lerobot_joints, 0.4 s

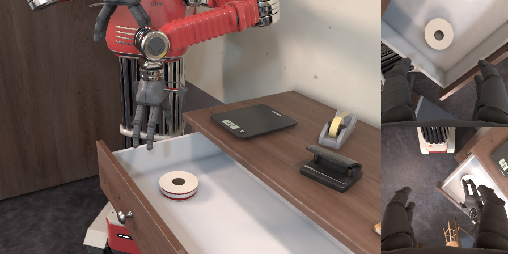R joints 94 -3 -64 81 -95 115 172, 463 93 1074, 0 0 -100, 0 100 0, 126, tips 18 -74 147, 18 74 147, -18 74 147, -18 -74 147. L joints 97 38 -104 89 -88 78 50, 564 210 858, 0 1 -100, 100 -2 0, 126, tips 19 74 147, 18 -74 147, -18 -74 147, -18 74 147. Torso joints 395. Camera 1412 528 1314, -87 -22 -44, -26 97 3
{"right_j1.pos": 94.4, "right_j2.pos": -2.9, "right_j3.pos": -64.5, "right_j4.pos": 80.7, "right_j5.pos": -94.5, "right_j6.pos": 115.2, "right_j7.pos": 172.5, "right_grip.pos": 100, "right_thumb_x.pos": 18.4, "right_thumb_y.pos": -73.8, "right_thumb_z.pos": 146.7, "right_index_x.pos": 18.4, "right_index_y.pos": 73.6, "right_index_z.pos": 146.7, "right_middle_x.pos": -18.4, "right_middle_y.pos": 73.6, "right_middle_z.pos": 146.7, "right_ring_x.pos": -18.4, "right_ring_y.pos": -73.6, "right_ring_z.pos": 146.7, "left_j1.pos": 96.8, "left_j2.pos": 38.0, "left_j3.pos": -104.1, "left_j4.pos": 89.4, "left_j5.pos": -88.5, "left_j6.pos": 77.5, "left_j7.pos": 50.1, "left_grip.pos": 100, "left_thumb_x.pos": 18.5, "left_thumb_y.pos": 74.2, "left_thumb_z.pos": 146.7, "left_index_x.pos": 18.4, "left_index_y.pos": -74.1, "left_index_z.pos": 147.0, "left_middle_x.pos": -18.4, "left_middle_y.pos": -73.7, "left_middle_z.pos": 147.0, "left_ring_x.pos": -18.4, "left_ring_y.pos": 74.5, "left_ring_z.pos": 146.7, "t1.pos": 395.4}

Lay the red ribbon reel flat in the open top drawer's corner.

{"right_j1.pos": 94.4, "right_j2.pos": -2.9, "right_j3.pos": -64.5, "right_j4.pos": 80.7, "right_j5.pos": -94.5, "right_j6.pos": 115.2, "right_j7.pos": 172.5, "right_grip.pos": 100, "right_thumb_x.pos": 18.4, "right_thumb_y.pos": -73.8, "right_thumb_z.pos": 146.7, "right_index_x.pos": 18.4, "right_index_y.pos": 73.6, "right_index_z.pos": 146.7, "right_middle_x.pos": -18.4, "right_middle_y.pos": 73.6, "right_middle_z.pos": 146.7, "right_ring_x.pos": -18.4, "right_ring_y.pos": -73.6, "right_ring_z.pos": 146.7, "left_j1.pos": 95.3, "left_j2.pos": 42.9, "left_j3.pos": -105.0, "left_j4.pos": 92.0, "left_j5.pos": -90.4, "left_j6.pos": 75.8, "left_j7.pos": 48.6, "left_grip.pos": 100, "left_thumb_x.pos": 18.5, "left_thumb_y.pos": 74.1, "left_thumb_z.pos": 146.7, "left_index_x.pos": 18.4, "left_index_y.pos": -74.0, "left_index_z.pos": 147.1, "left_middle_x.pos": -18.4, "left_middle_y.pos": -74.2, "left_middle_z.pos": 147.0, "left_ring_x.pos": -18.4, "left_ring_y.pos": 74.3, "left_ring_z.pos": 146.8, "t1.pos": 395.4}
